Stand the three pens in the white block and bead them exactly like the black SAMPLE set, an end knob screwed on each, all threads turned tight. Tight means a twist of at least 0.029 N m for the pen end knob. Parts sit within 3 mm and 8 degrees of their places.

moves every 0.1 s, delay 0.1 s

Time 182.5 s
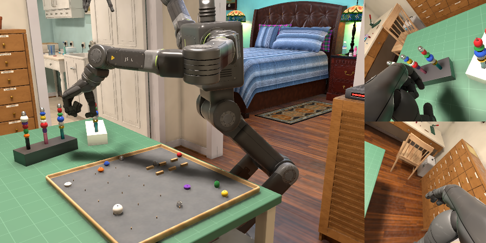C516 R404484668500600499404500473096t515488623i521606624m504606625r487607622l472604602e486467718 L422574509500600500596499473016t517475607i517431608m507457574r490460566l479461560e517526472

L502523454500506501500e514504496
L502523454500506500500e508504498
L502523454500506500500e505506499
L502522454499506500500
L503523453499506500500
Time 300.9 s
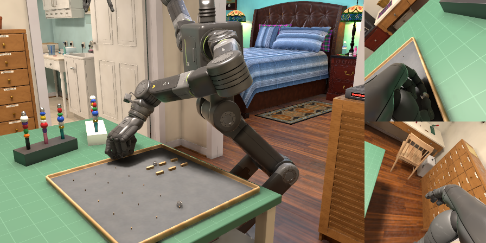C516 R405484668500600499404499473096t515488623i521606624m504606625r487607622l472604602e486467718 L453599502500600500575500566001t518466606i518442608m507457565r490459557l479459552e531530470

L479474533500505500500
L476472538500506500500
L476469538500507500500m500499499r500498499l500499499e459495510
L478467536500508499500e461491511
L478467536500508500500e462490513
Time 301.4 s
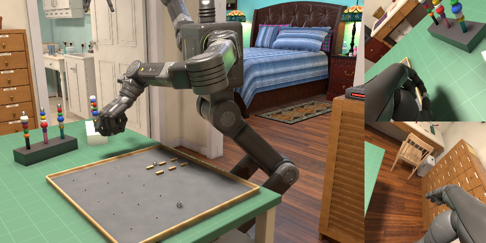C516 R404484668500600499404500473096t515488623i521606624m504606625r487607622l472604602e486467718 L442584519500600500581500558002t518466606i518442608m507455563r490457556l478458551e512529474

L478467536500508500500
L478468536500508500500
L477469538501508500500
L477473537500507500500
L480480533500505500500e467489524
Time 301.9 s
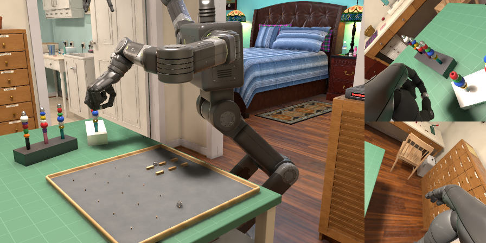C516 R404484668500600499404500473096t515488623i521606624m504606625r487607622l472604602e486467718 L429568538501600500589500546002t518466606i518442608m507455563r490457556l478458550e492523484

L484488527500504500500e476491518
L490494517
L496498508
L499499502501500501500
hold
